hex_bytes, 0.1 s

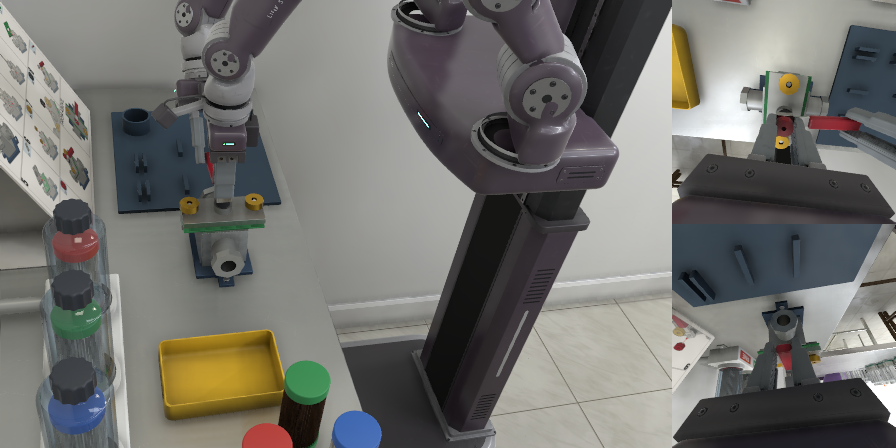R -102 733 989, 18 78 -60, 96 1 30, 23. L -71 705 886, 1 100 0, -19 0 98, 23. Base. Camera 1698, 9 65 76, 99 -14 0

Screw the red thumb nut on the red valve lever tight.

800800800800800800C237F67FD80080580F7F5A51800800800
